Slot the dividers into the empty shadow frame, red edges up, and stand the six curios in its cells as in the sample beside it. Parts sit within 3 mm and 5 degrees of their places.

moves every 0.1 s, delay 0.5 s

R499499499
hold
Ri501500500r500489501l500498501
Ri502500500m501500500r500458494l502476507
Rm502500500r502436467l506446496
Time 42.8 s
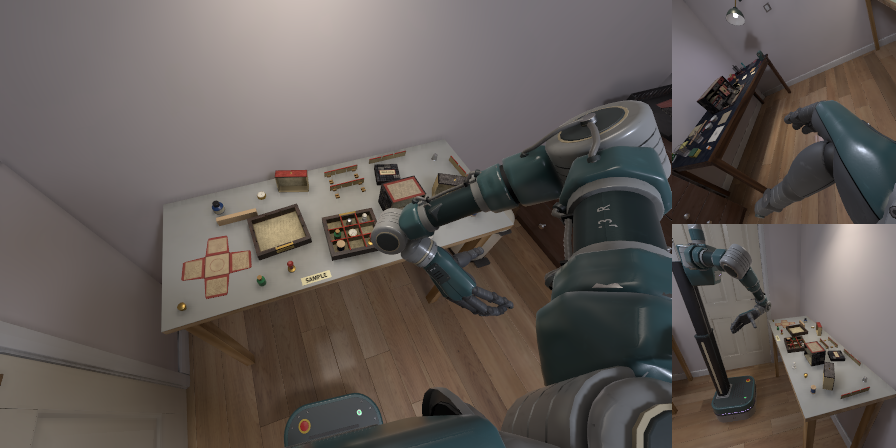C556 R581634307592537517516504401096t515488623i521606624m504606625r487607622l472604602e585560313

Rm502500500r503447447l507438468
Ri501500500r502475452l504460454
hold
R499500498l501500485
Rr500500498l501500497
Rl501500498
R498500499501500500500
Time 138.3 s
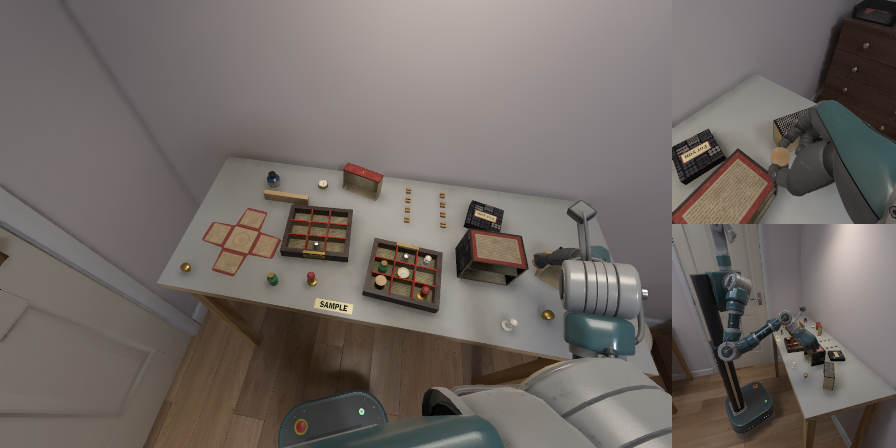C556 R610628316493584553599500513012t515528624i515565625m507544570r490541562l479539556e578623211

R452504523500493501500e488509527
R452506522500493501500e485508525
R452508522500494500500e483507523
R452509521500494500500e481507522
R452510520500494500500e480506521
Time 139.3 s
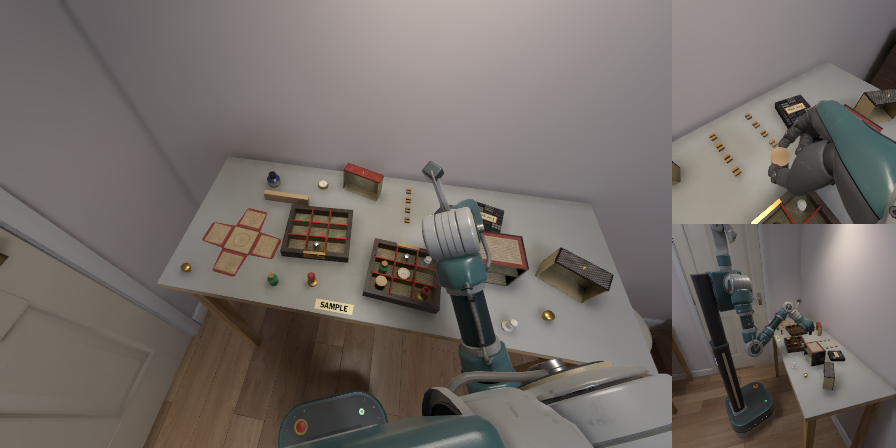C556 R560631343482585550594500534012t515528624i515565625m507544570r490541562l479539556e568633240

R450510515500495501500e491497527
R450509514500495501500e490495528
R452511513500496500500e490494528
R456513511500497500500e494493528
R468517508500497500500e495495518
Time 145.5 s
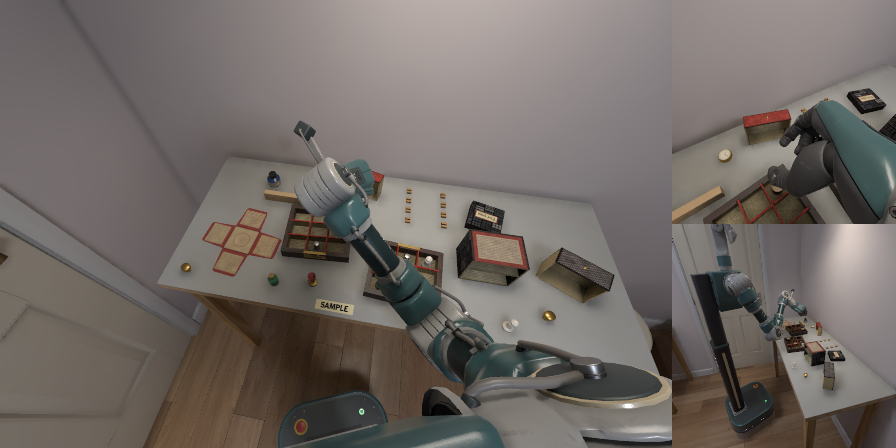C556 R507622360472584547586501550016t515525624i515569625m506544574r490540566l478539560e550628277

hold
hold
hold
R497498506498500499500t500497500i500502500
R494497515496499497500t500492500i500508500
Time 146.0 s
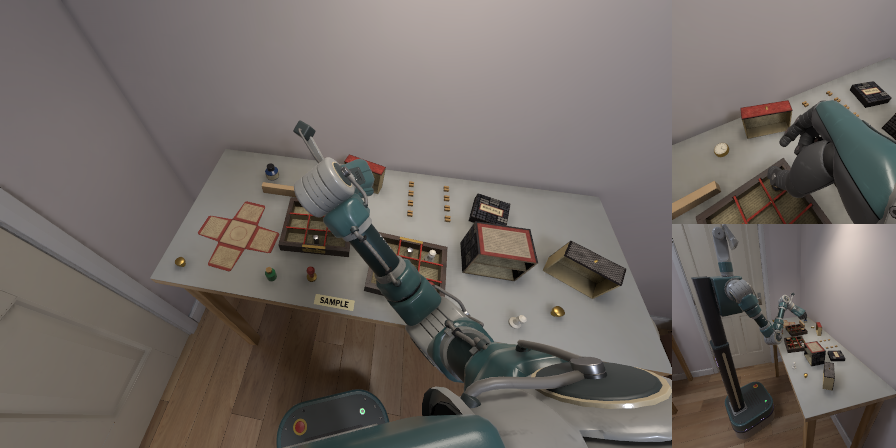C556 R507622360472584547586501550016t515525624i515569625m506544574r490540566l478539560e550627277

R489501527492498494500i500507500
R487508535489498492500
R486511538487498491500
R486513538486497491500e478471535
R485515539486497491500
R486519539487497491500
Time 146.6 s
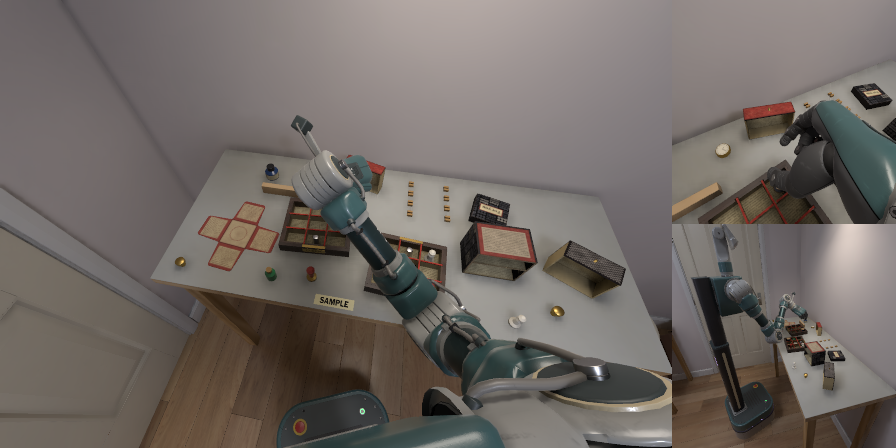C556 R506622363473586544586501551020t515523624i515571626m506544574r490540566l478539560e547626280

R486523535489497491500
R488525530491497493500e475464524
R492524520494499496500e484470518
R497519511498500498500e493481512
R499511503e498491505
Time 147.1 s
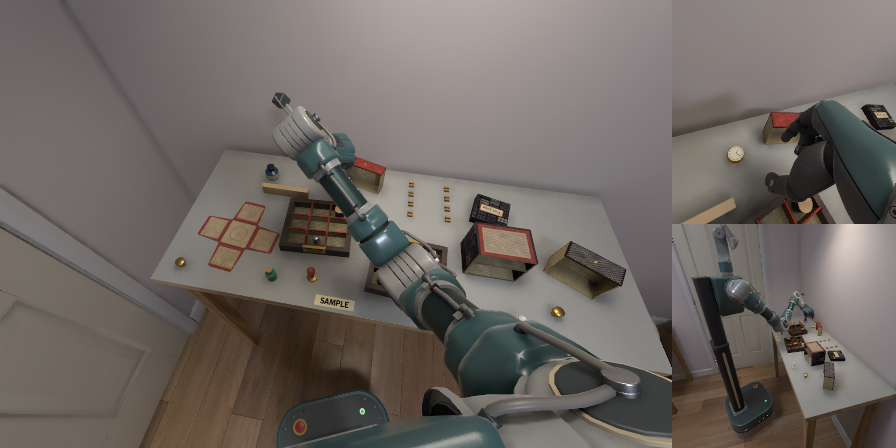C556 R499629382486597520584500555028t515517624i515576626m506544574r490540566l478539560e535613298

hold
hold
hold
R499506498t500502500i500498500
R499513497t500501500i500499500
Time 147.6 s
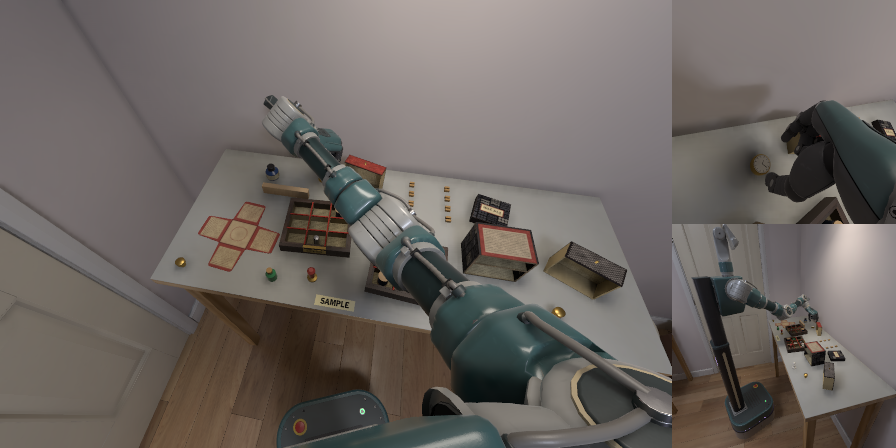C556 R495641395496600505582500558028t515517624i515576626m506544574r490540566l478539560e525597308

R498517497
R498518498e499497502
R499517499500499500500e500495504
R501514500e499495503
R500509500e497495502
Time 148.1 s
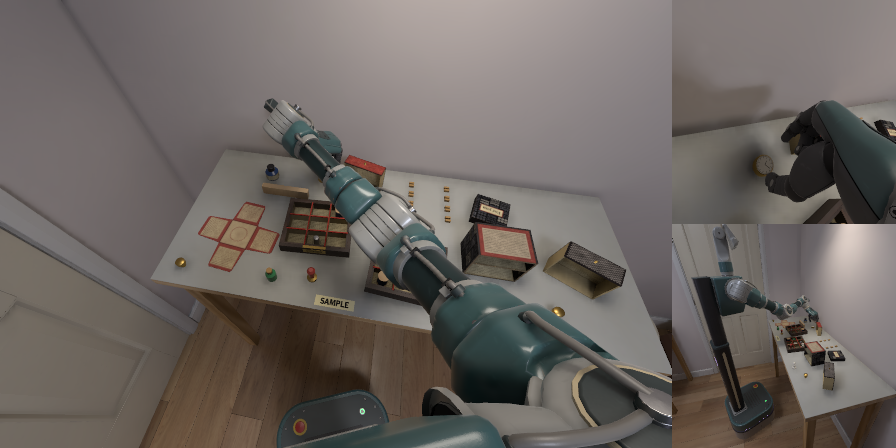C556 R495643395496600506582500558027t515518624i515576626m506544574r490540566l478539560e525597308

R499506499e497496502
Re498497502
hold
hold
hold
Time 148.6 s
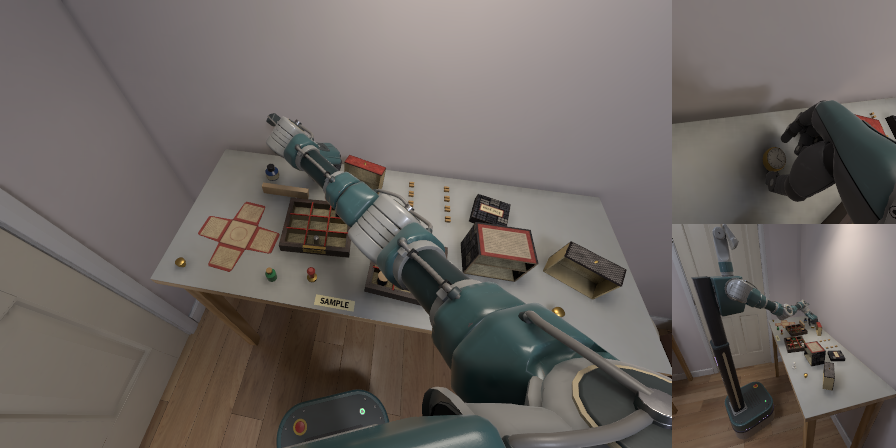C556 R494653395496600506581500558026t515518624i515576626m506544574r490540566l478539560e524597308

hold
hold
R500499498
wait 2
Rt500505500i500494500
hold
Ri500494500
Rt500504500i500494500
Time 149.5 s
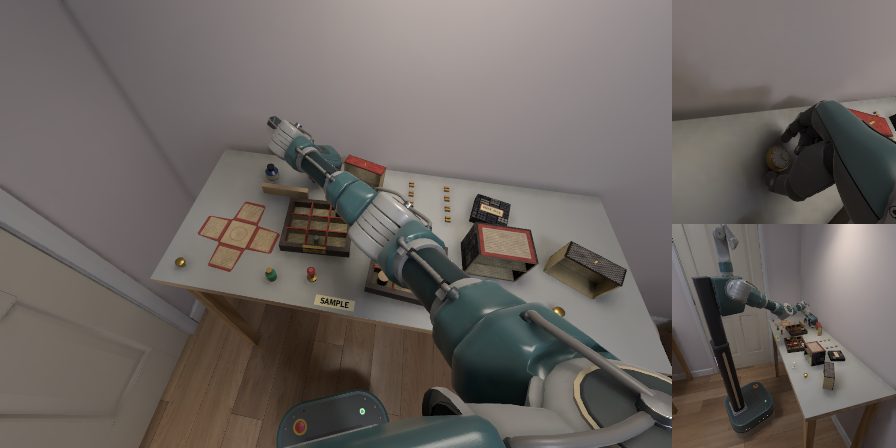C556 R494654395496600506581500558026t515518624i515576626m506544574r490540566l478539560e524596309

Rt500504500i500494500
Rt500504500i500494500
Rt500504500
Rt500503499i500495498m500500499l501500499
R500494498m500500498r500500498l501501498
R500484498i501496499m500500497r500500497
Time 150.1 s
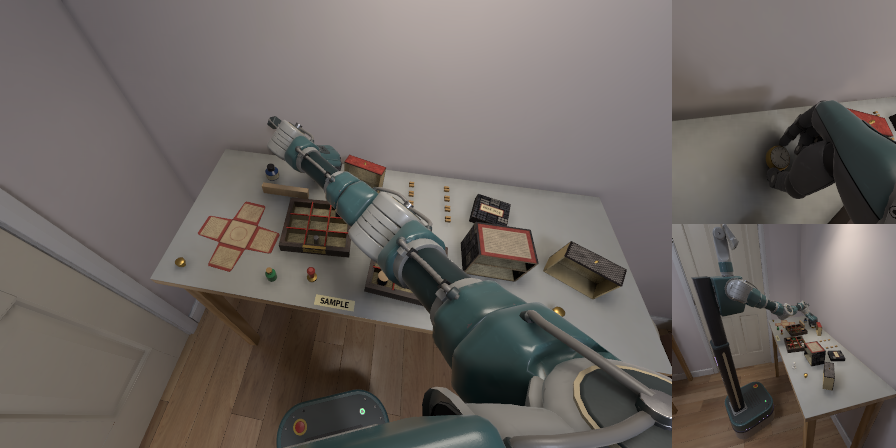C556 R494654395496600506581500558018t515523624i515569626m506544574r490540566l478539560e525596309

R500476494500497500500m500500497l500500498
R499475488500491500500
R499480482500486500500i500497499m500500498r499501498l500500498
R499486480500483500500
R499491481499481500500
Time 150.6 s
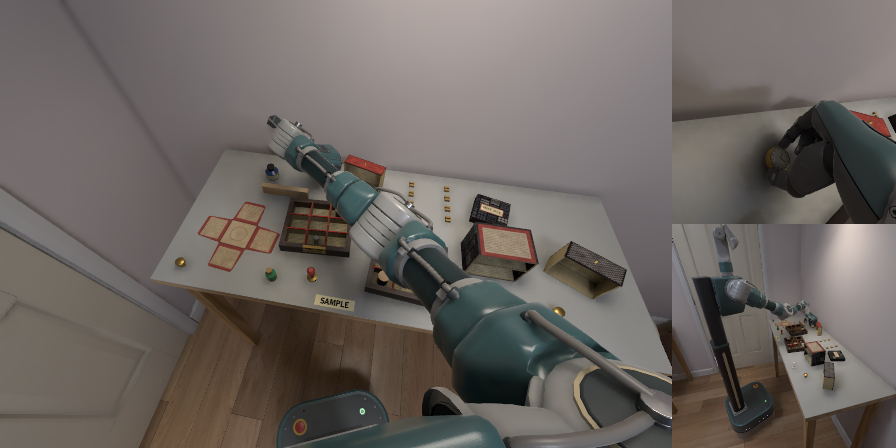C556 R495653395496600506581500558015t515524624i515565625m506544573r490540565l479539558e525596309

R498493482499481500500
R498494483500481500500
R499495483500482500500
R499495483500482500500e525504495
R498496484500481500500
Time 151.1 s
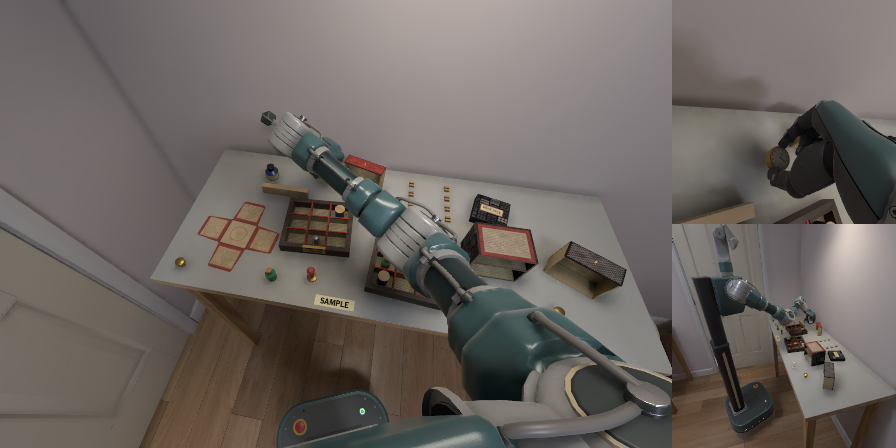C556 R494642388495600505567500574015t515525624i515565625m506544570r490541561l479540556e537602307

R499497485500481500500
R499497485499482500500
R499497485499482500500
R499497485500481500500
R499497485500481500500
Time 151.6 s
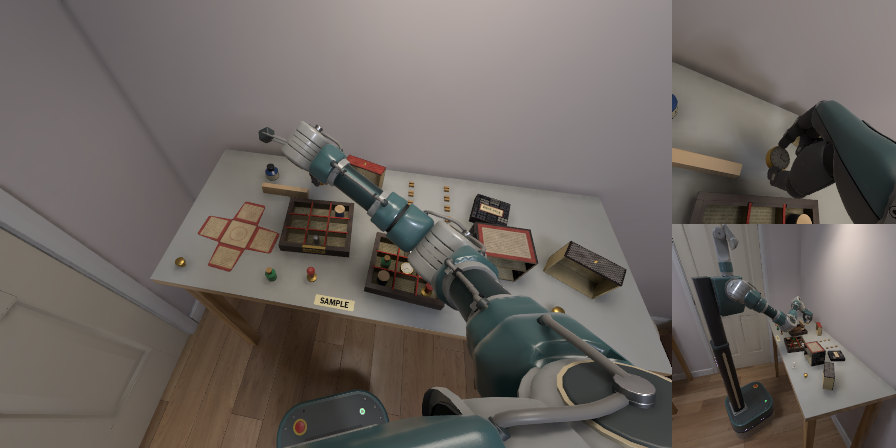C556 R494639380493600503538500593015t515525624i515565625m506544570r490541561l479540556e550607303

R499498485500482500500
R498499485500482500500
R498499485500481500500
R499499485500481500500
R499499485499482500500e518493498
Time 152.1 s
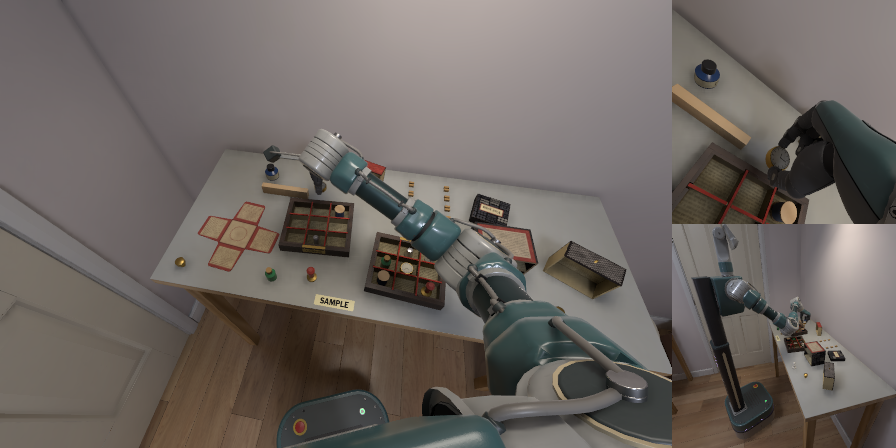C556 R493638372493600500504500600015t515525624i515565625m506544570r490541561l479540556e561608300

R499500484499482500500
R499500484500482500500
R499501483500481500500t501504499
R499501482500481500500
R499503481500482500500
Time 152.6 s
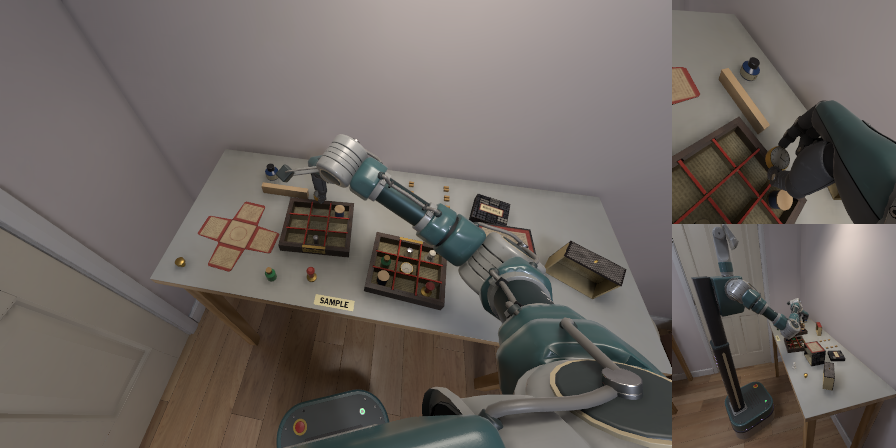C556 R493638365494600498470500595015t515525624i515565625m506544570r490541561l479540556e571607297

R498507480499482500500
R498513483499486500500
R499519491
R500517497500498500500
R499508499
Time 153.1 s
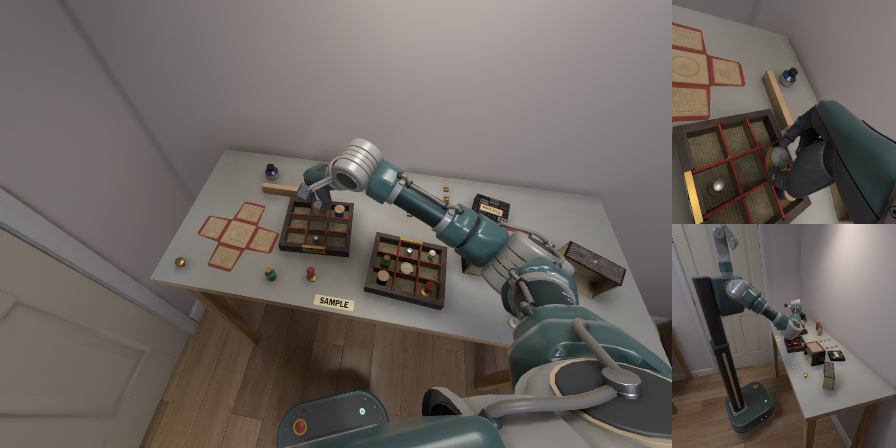C556 R493638357495600496440500580015t515525624i515566625m506544570r490541561l479540556e579604296

hold
R499499499
hold
hold
hold
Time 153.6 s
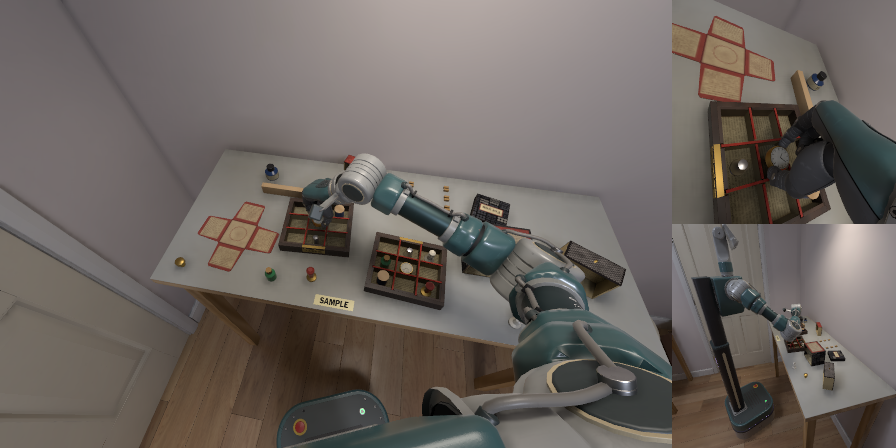C556 R492646351496600495428500569015t515525624i515566625m506544570r490541561l479540556e582605293

R499499500
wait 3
R498500498501500501500t500502500
R497501498501499501500i500498500r500500501
R497503498501499501500m500500501l500500501
R498505499t500502500
R499506498r500500501
R499504499m500500501l501500501
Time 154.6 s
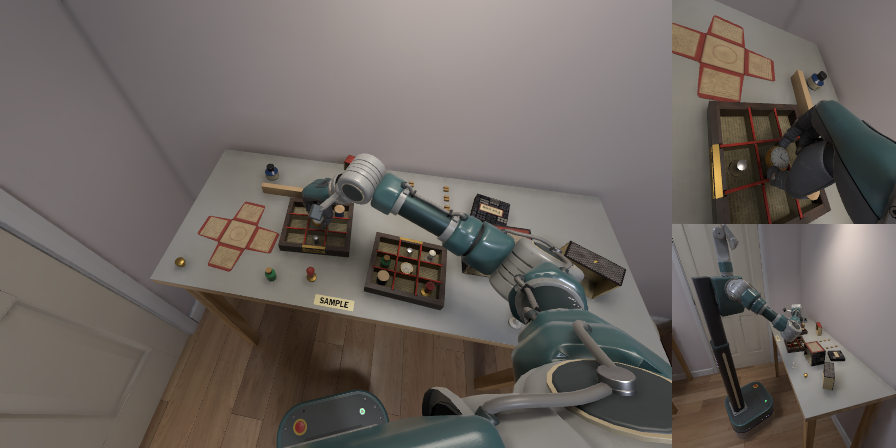C556 R492646352496600495428500569015t515525624i515566625m506544570r490541561l479540556e582605293

hold
R500500499m500500501r500499501
hold
Ri500499500m500500501
Rt500501500
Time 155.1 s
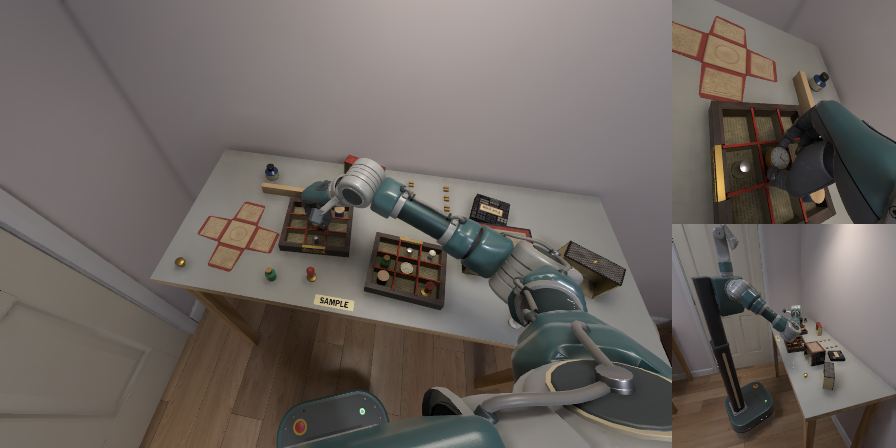C556 R491648351494600496427498568015t515524624i515566626m506544570r490541562l478540557e582606292

Ri500499500
Rt500499500i500500499m500500499
Rt500498500i500501500
Rt500497500i500502500
Rt500497500i500503500
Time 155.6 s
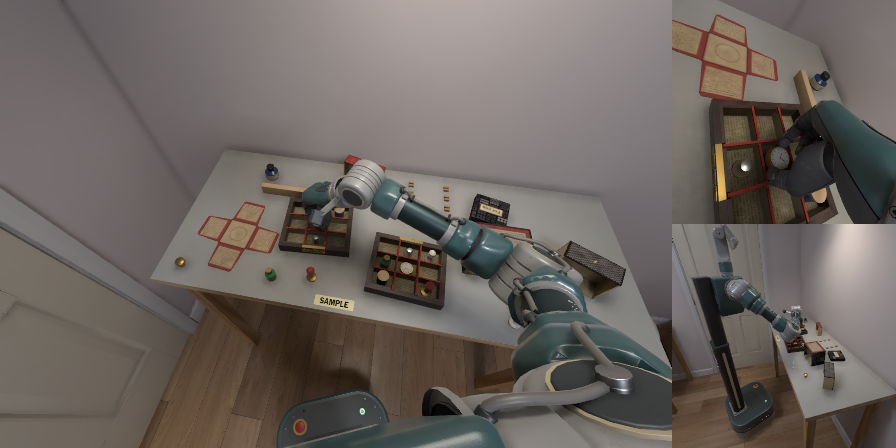C556 R492648351494600496427498568015t515524624i515566626m506544571r490540564l479539557e582606292

Rt500497500i500503500
Rt500497500i500503500
Ri500503500
R499498498t501497500
R499497498t501496500i500504500
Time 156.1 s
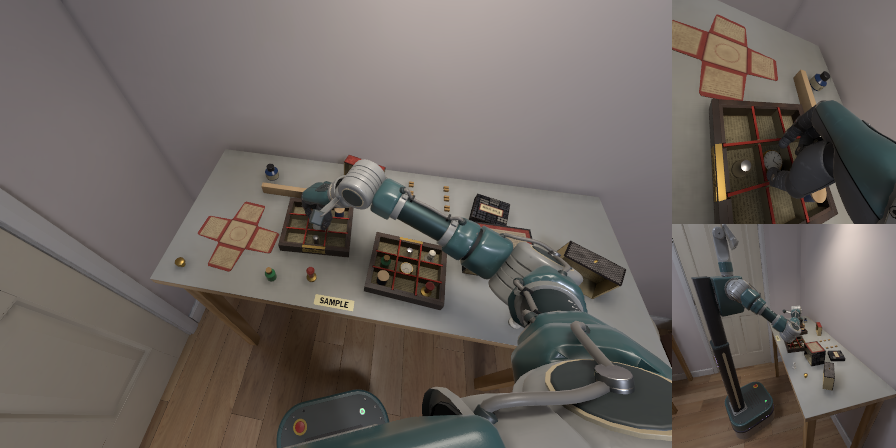C556 R492648352494600496427498568017t515523624i515567626m507544571r490540564l479539557e582606292

R499494498i499503501
R499492499
R499491499t501500500i500501500m500500501
R499492499t500503500i500499499m500500502r500500501l500500501
R499495499t499504500r500500502l500500502
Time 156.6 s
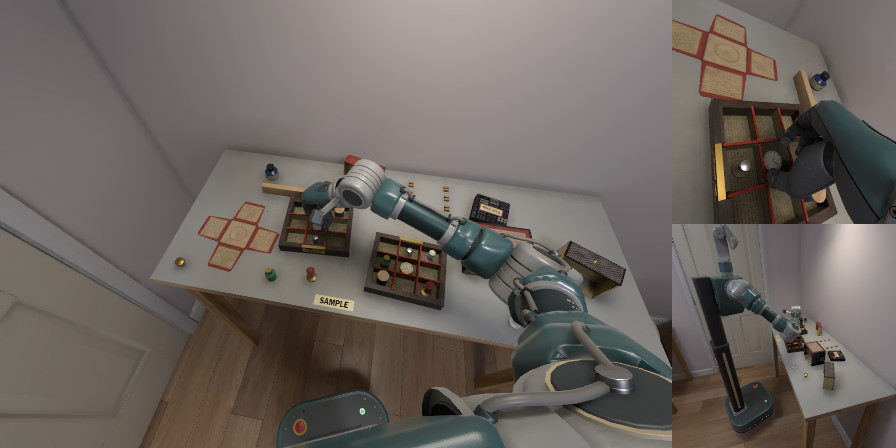C556 R492648351494600496427498568019t514522624i515568625m507544571r490540564l479539557e582606292

Ri500499500m500500502
Rm500500502
R499499499t500501500
R499497499t500499500i500501500
R500490497
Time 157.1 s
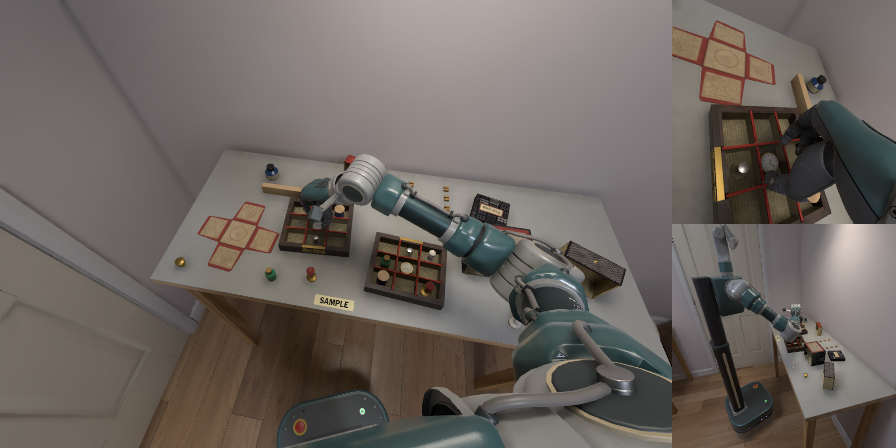C556 R491644351494600496427498568022t516520624i515571625m507544571r490540564l479539557e582605293

R501483493499501501500
R503482482496504505500
R505485471492507509500
R507490467490509511500
R506493467490510511500
R505496468490509511500
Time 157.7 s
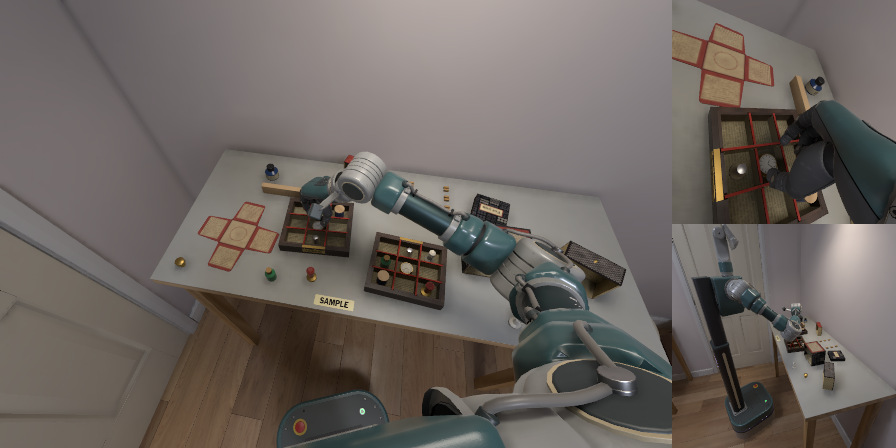C556 R491642351494600496427498568020t515522624i515572625m507543574r490540566l479539559e582605293

R505498468490509511500
R506500467490509511500
R506502467491509511500
R503507473494506508500
R499510482496503504500
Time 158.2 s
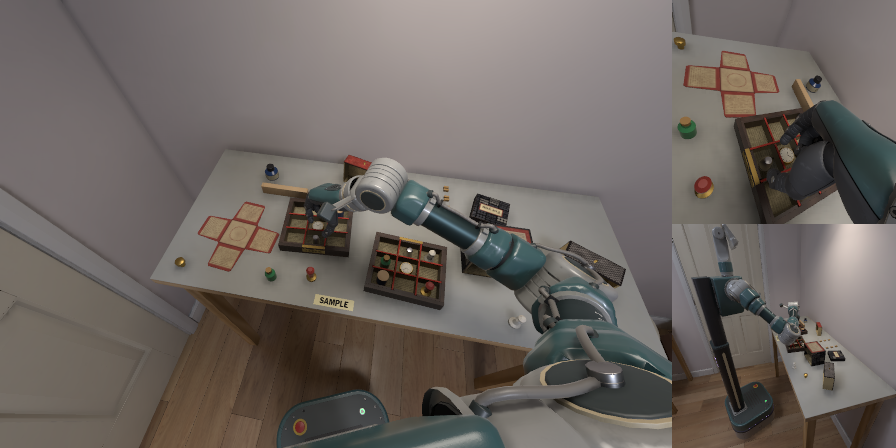C556 R494635338478596485437497578021t515522624i515572625m507543574r490540566l479539559e591605285

R497507491
R498503497
R499500499500500500500
hold
R499500499t501502500i500498500
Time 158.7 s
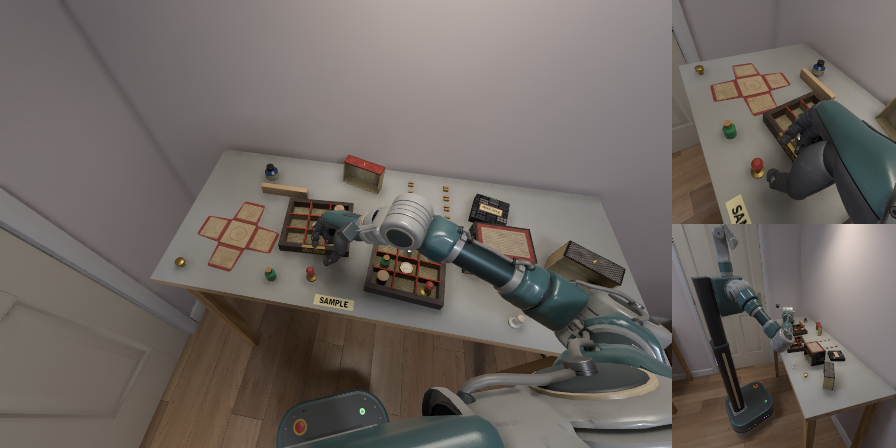C556 R496636322457587476450499587021t515522624i515572625m507543574r490540566l479539559e600606271

R497502500t500503500i500496500m500500499r500500499
R495504501t500501500i500498500m499500500r500500501
R493507500501500500500t500503500i500496500r500500499
R492510499t500499500i500501500m500500501r500500501
R491514497
R491515496t500499500
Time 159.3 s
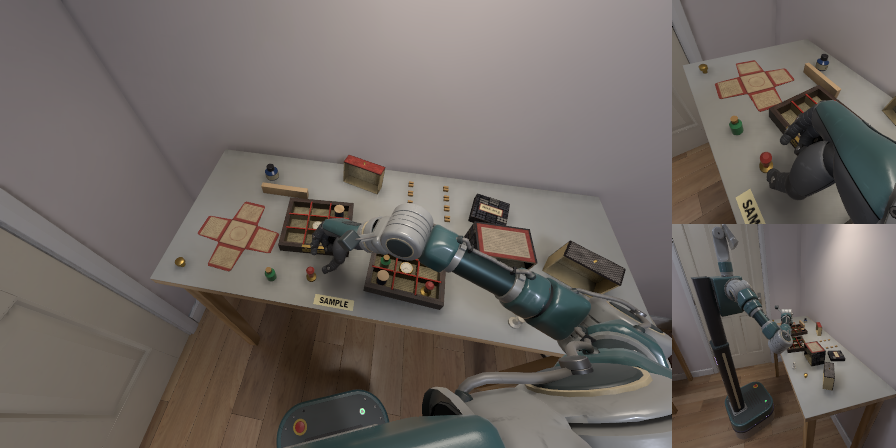C556 R495638319455586474451501587020t515522624i515572625m507543574r490540566l479539559e601607269

R492514495
R494512496
R496509497
R497506498
hold
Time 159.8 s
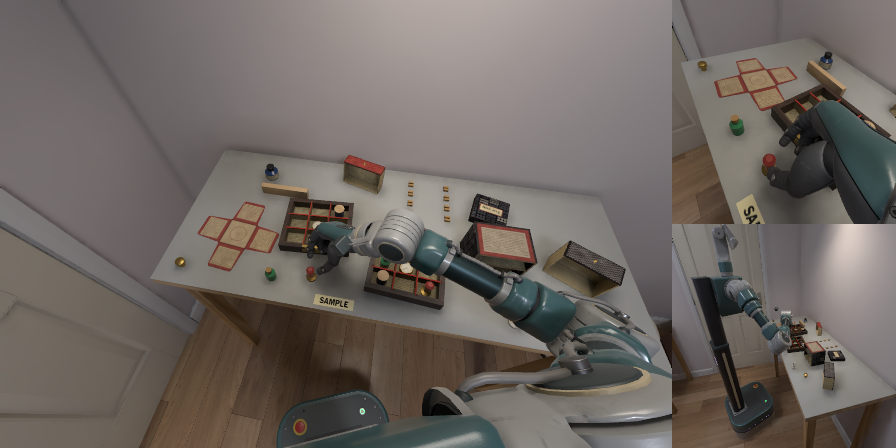C556 R492642320455586475451500587017t515524624i515569625m506543574r490540566l479539559e598610269

hold
hold
Rt500505500i500495500
hold
Ri500495500
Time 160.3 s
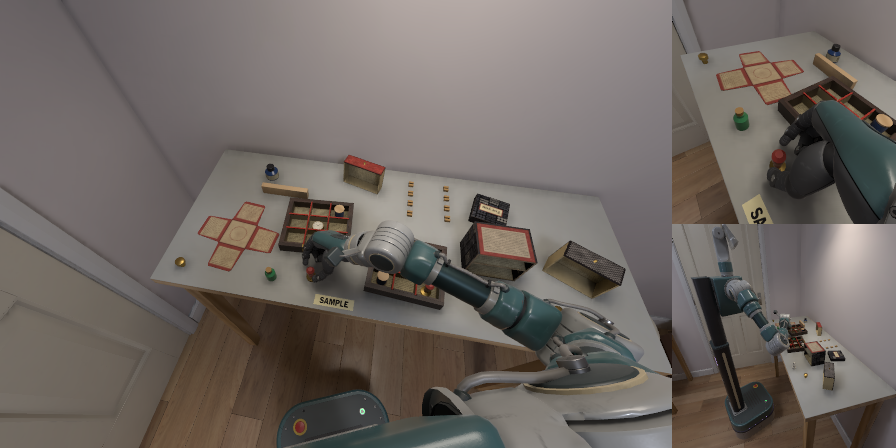C556 R490648318455586475451500587018t515523624i515570625m506543574r490540566l479539559e595613267

Rt500504500i500495500
Rt500503500i500495500
Rt500503500i500494500
Rt500503500i500494500
Rt500502500i500497499
R499500499t500503499i500497498m500500498r500500498l500500499
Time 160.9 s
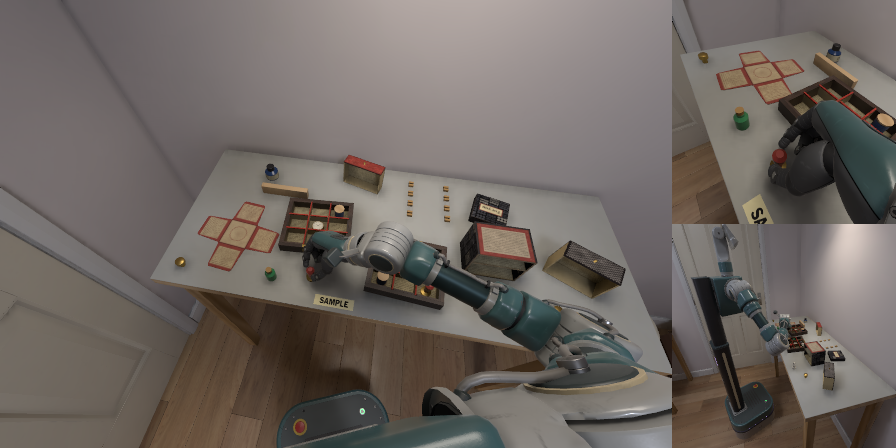C556 R490649318455586475451500587012t515528624i515566626m506543574r490540566l479539559e595613267

Rm500500497r500500497l500500498
R499494499t500506499i501495499
R499484499m500500497r500500497l501500498
R498476506500502500500
R496472517500505500500e495496516
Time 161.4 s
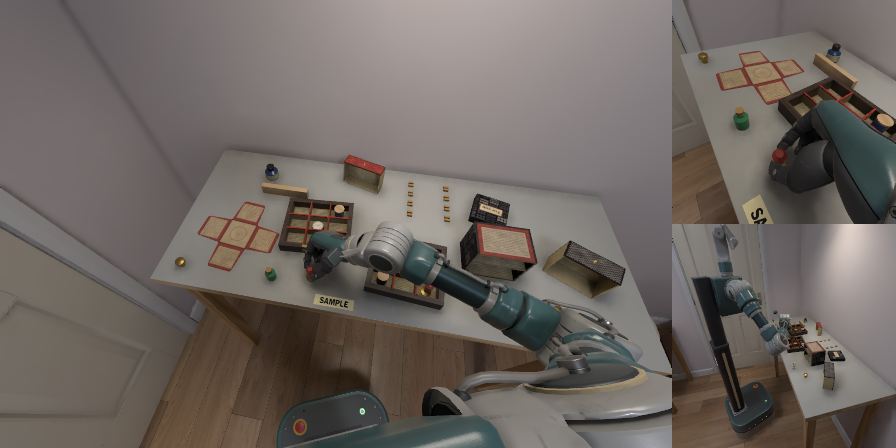C556 R490648318455586475451500587007t515530625i515561626m506543574r490540566l479539559e595613267

R493473530500510500500e487500520
R492478540500514500500
R491484545500517500500
R491489545500518500500
R491492544501518500500
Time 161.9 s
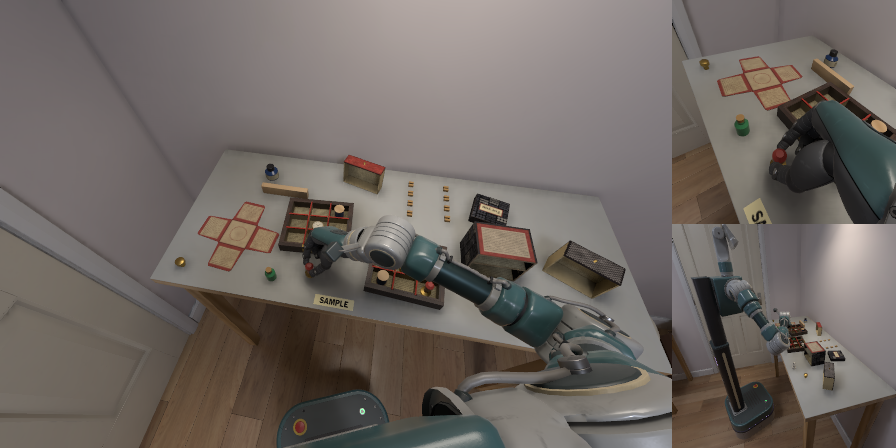C556 R489643320455586475452500588007t515531625i516561626m507544570r490540562l479540557e595612269

R491496545501519499500
R491501544501517499500
R492508541500514500500
R494514530500510500500
R497519514501505500500
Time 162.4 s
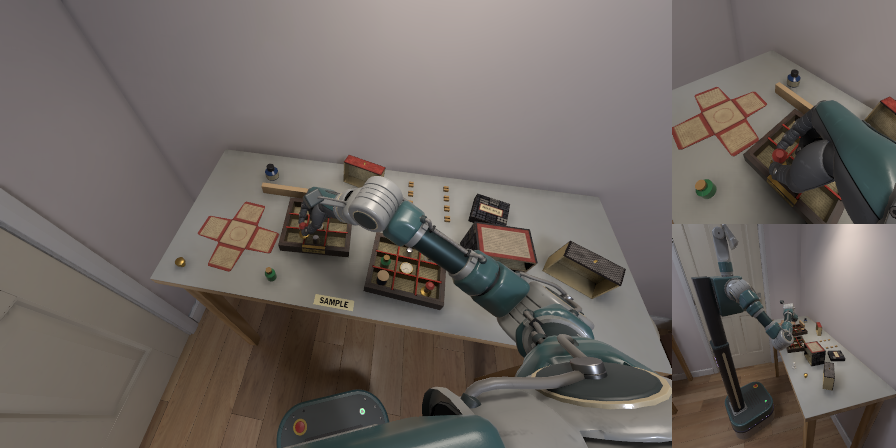C556 R486633341450586487475501597006t515531625i516561626m507544570r490540562l479540556e583615279

R499517502
R500509497
hold
Rt501504499m500500499r500501499l500500499
hold
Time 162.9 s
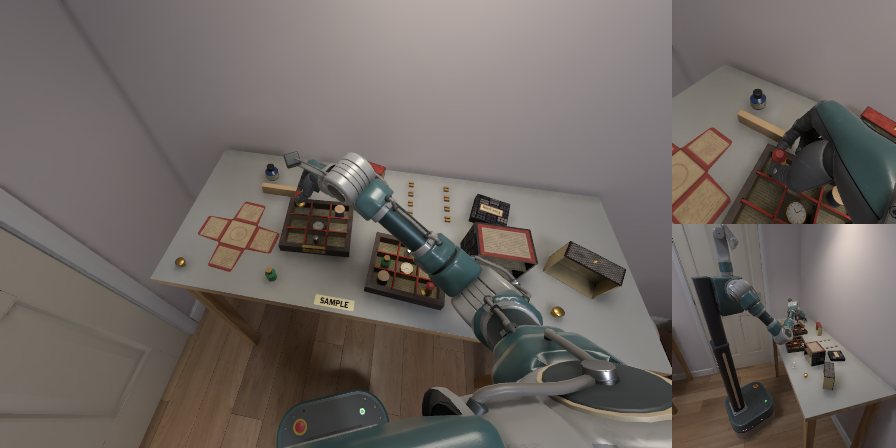C556 R482635363449586500502501600006t515531625i516561626m507544570r490540562l479540556e568618286

R499501500
R499504500498500500500
R499507500
R499507499
R499508499
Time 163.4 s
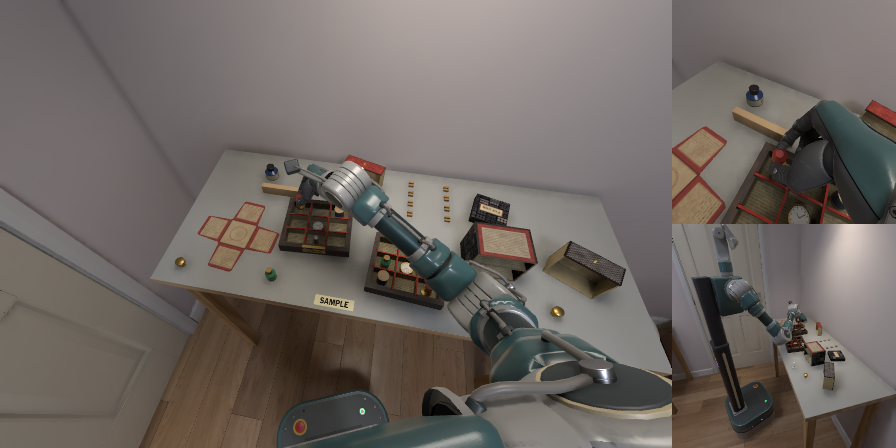C556 R482640364449586501503500600007t515531625i516561626m507544570r490540562l479540556e567619285

R500509499e502500500
R500510499
R500509499
R499507498
R499504499
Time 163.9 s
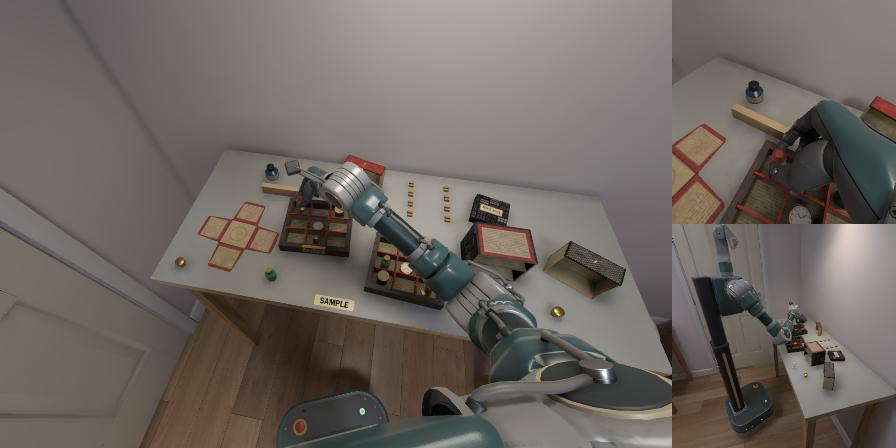C556 R482642364449586500503502600007t515530625i516561626m507544569r490541561l479540555e567620285

R499502499
hold
hold
Rt500502499i500498499
Rt499500500i500499500
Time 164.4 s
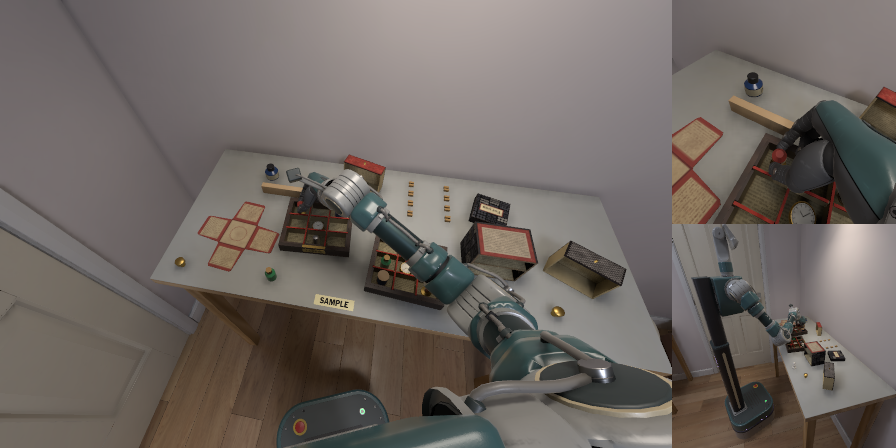C556 R482647364449586500503502600007t515530625i516561626m507544569r490541561l479540555e567620284

Rt500499500i500501500
Rt500498500i500502500
Rt500498500i500503500
Rt500497500i499503500
Rt500496500i499506500m500500502r500500502l500500502
Ri499505500
Rm500499503l500499502
Ri500504500m500500502r500500502l500500502
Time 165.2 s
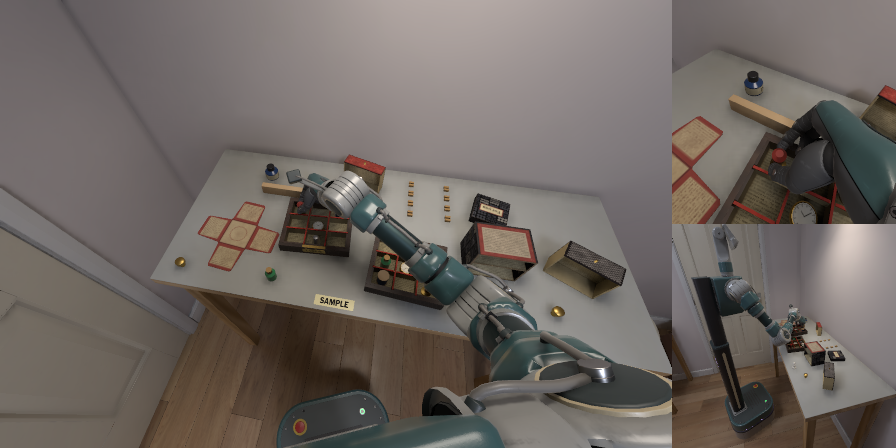C556 R482648364449586500503502600009t515529625i516562626m507544569r490541561l479540555e567620284

R500495499t500496500i500504500m500500502r500500502
R500485499i499505500m499500502r500500502l501500502
R505474499t499500500i499502500
R514468497500501500500t500502500i500499500r500499501
R527469494500502500500i500498500
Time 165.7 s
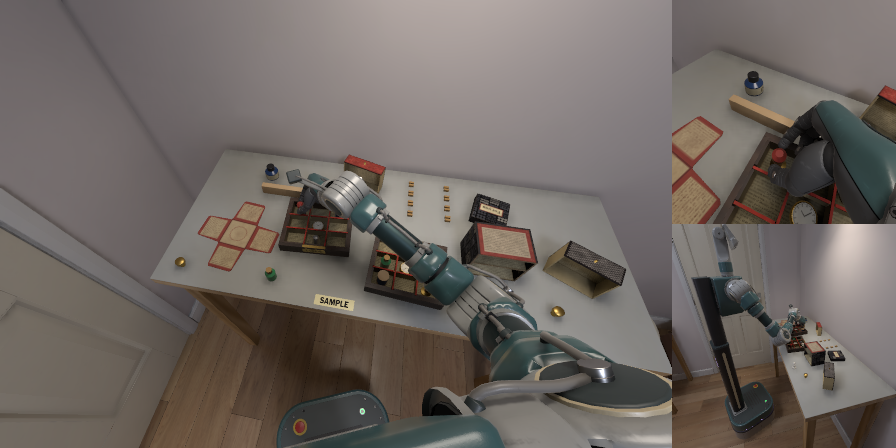C556 R481648364449586500503502600012t515527624i515565625m507543572r490541563l478539558e567620284

R538474492500503500500
R546480490500503500500t500501500
R548483488500503500500e542485485
R548485487499504499500e542482483
R547486486500504499500
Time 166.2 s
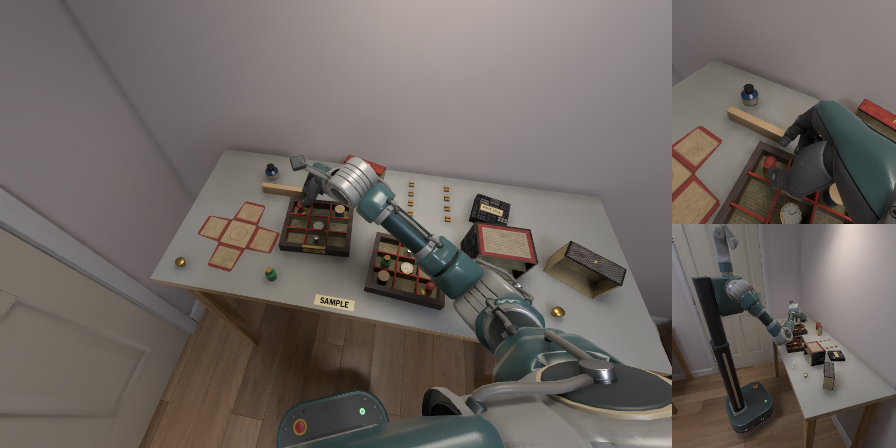C556 R486637363449586501505502600015t515525624i515569625m506543574r490540566l479539560e570618285

R547486484500504500500
R547487482500505500500
R547488481500505500500
R546489479500505499500
R545488478500506499500
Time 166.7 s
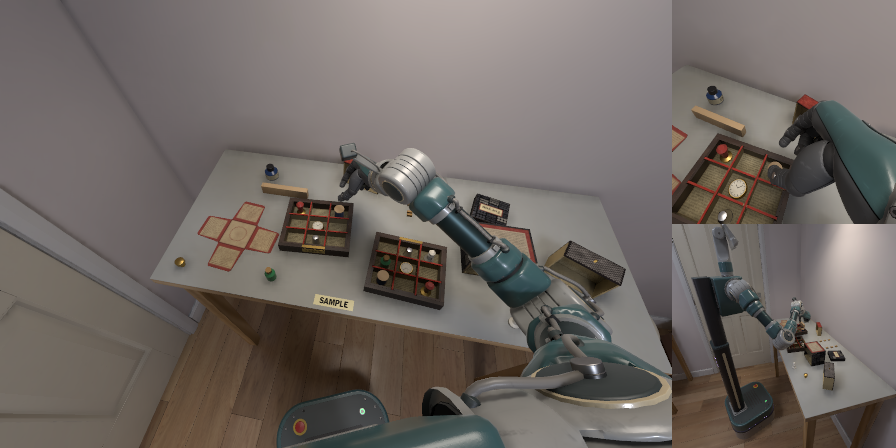C556 R511627358449586504512502599014t515526624i515568625m506543574r490540566l479539560e589612278

R543487476500506500500e532465461
R542487475500505500500e518484454
R542487473500505499500e506500449
R542488471500506499500
R541489470500506499500
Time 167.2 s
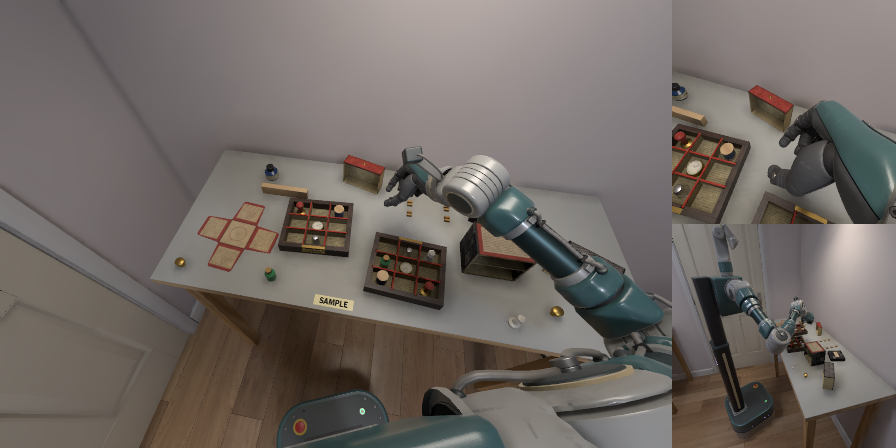C556 R536621349450586509521502598014t515526624i515568625m506543574r490540566l479539560e610599263

R541490469500506500500
R541491467500506500500
R540494465500506499500
R538499464499505499500
R537505464499505500500
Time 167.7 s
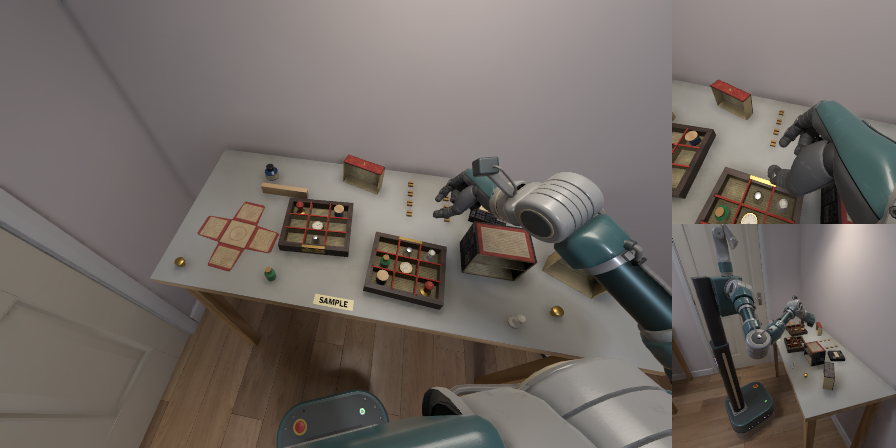C556 R560613336452586515531501595014t515526624i515568625m506543574r490540566l479539560e618592239

R535511464500505500500e464516456
R532518464500505500500e458520461
R529525466500504500500e454523469
R527531468500503500500e458516473
R524534469500503500500
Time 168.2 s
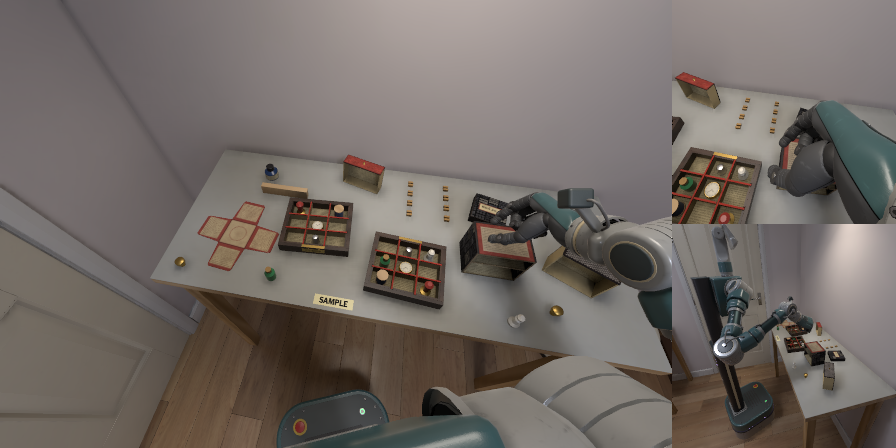C556 R581610318454587520541501591014t515526624i515568625m506543574r490540566l479539560e609596212

R522533470500503499500
R520531471500502499500
R515528478500502500500
R507523488
R501516496
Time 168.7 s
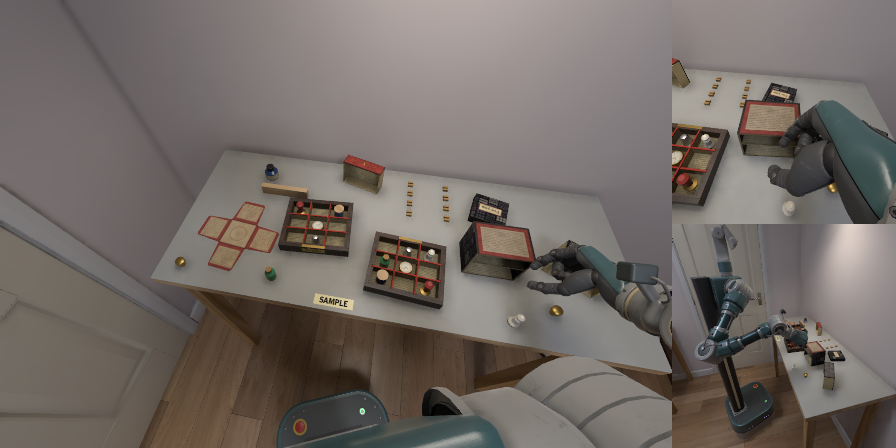C556 R598623299455586524548500588014t515526624i515568625m506543574r490540566l479539560e588605192

hold
hold
hold
hold
hold
